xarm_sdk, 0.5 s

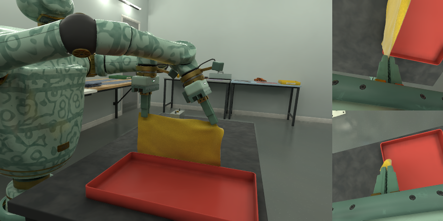R 671 27 185, 51 -3 -86, -2 -100 2, 2. L 451 40 180, -1 0 -100, -3 -100 0, 2. Base. Camera 743 -667 347, -29 94 -20, 95 31 4
right.set_servo_cartesian([671.0, 27.0, 185.4, 178.7, -30.8, -0.3])
right.set_gripper_position(17)
left.set_servo_cartesian([450.7, 40.4, 179.7, -179.8, 0.6, -1.7])
left.set_gripper_position(17)
base.move(0.0, 0.0, 0.0)

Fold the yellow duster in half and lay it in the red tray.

right.set_servo_cartesian([672.1, 13.4, 173.4, 178.7, -30.8, 0.2])
right.set_gripper_position(40)
left.set_servo_cartesian([450.5, 25.2, 168.1, -179.8, 0.6, -1.2])
left.set_gripper_position(7)
base.move(0.0, 0.2, 0.0)
